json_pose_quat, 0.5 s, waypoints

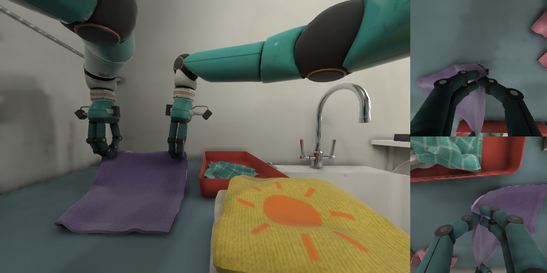R 588 52 96, 3 11 -99, -99 11 -1, 0, tips 0 -6 145, 12 9 146, -12 7 148. L 613 260 95, -1 -7 -100, 99 -12 0, 0, tips 0 8 145, 12 -7 144, -12 -5 146. Base. Head -3 3. Camera 195 -5 161, 100 -5 -5, -5 -100 0
{"right": {"position": [0.588, 0.052, 0.096], "rotation": [0.048, -0.665, 0.745, 0.033], "gripper": 0.000, "thumb": [0.000, -0.006, 0.145], "index": [0.012, 0.009, 0.146], "middle": [-0.012, 0.007, 0.148]}, "left": {"position": [0.613, 0.260, 0.095], "rotation": [0.024, 0.747, 0.664, -0.027], "gripper": 0.000, "thumb": [0.000, 0.008, 0.145], "index": [0.012, -0.007, 0.144], "middle": [-0.012, -0.005, 0.146]}, "base": [0.000, 0.000, 0.000], "head": [-0.051, 0.050]}

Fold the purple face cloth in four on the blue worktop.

{"right": {"position": [0.571, 0.058, 0.155], "rotation": [0.056, -0.659, 0.750, 0.020], "thumb": [0.000, 0.021, 0.126], "index": [0.012, -0.013, 0.134], "middle": [-0.012, -0.019, 0.133]}, "left": {"position": [0.596, 0.265, 0.155], "rotation": [0.036, 0.752, 0.658, -0.015], "thumb": [0.000, -0.021, 0.126], "index": [0.012, 0.012, 0.135], "middle": [-0.012, 0.016, 0.134]}, "head": [-0.049, 0.051]}
